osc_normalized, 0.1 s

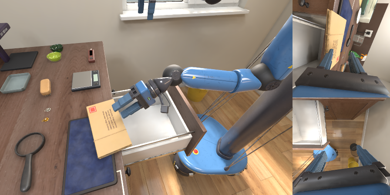R 635 54 1140, 4 5 -100, 83 -56 0, 94. L 466 522 973, 53 73 -43, 26 35 90, 50. Camera 253 755 1374, 30 -61 -73, -87 -48 4

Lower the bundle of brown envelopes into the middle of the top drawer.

[0.000, 0.000, 0.000, 0.000, 0.000, 0.000, -1.00, -0.036, -0.046, -0.037, 0.070, -0.042, 0.002, -0.06]
